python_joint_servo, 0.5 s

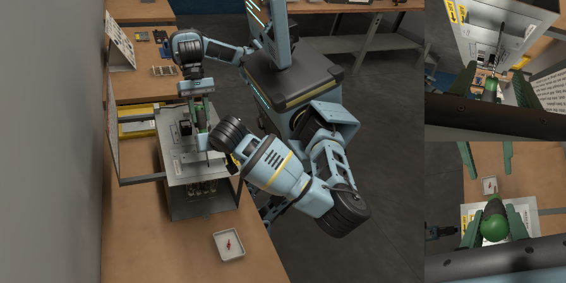R joints 132 12 -77 91 114 -69 -12, 426 124 1176, -5 60 -80, 100 9 1, 33. L joints 129 68 -81 113 -48 77 -41, 420 218 1141, -1 -66 -75, 100 0 -1, 56. Torso joints 421. Base. Camera 618 822 1715, -24 -71 -66, -96 27 6
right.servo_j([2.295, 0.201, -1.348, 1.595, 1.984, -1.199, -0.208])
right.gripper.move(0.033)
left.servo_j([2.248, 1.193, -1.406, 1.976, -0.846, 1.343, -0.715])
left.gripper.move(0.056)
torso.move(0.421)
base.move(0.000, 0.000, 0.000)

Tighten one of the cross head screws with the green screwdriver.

right.servo_j([2.413, 0.098, -1.404, 1.334, 1.991, -1.715, -0.831])
right.gripper.move(0.000)
left.servo_j([2.246, 1.193, -1.408, 1.975, -0.847, 1.342, -0.717])
torso.move(0.422)
